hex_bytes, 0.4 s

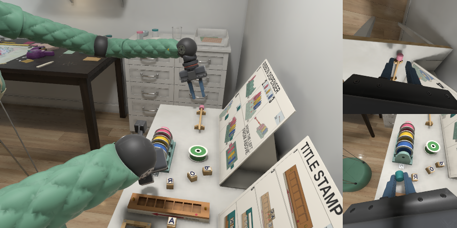R -57 471 537, 5 74 67, 96 -21 16, 21. L 126 478 1036, 27 92 -27, 94 -32 -15, 32. Base. Camera 549, 1 49 87, 100 -1 0

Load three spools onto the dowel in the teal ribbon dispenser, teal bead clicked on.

7F580F8B3738A3CA83E9E800800800800800800B54800800800
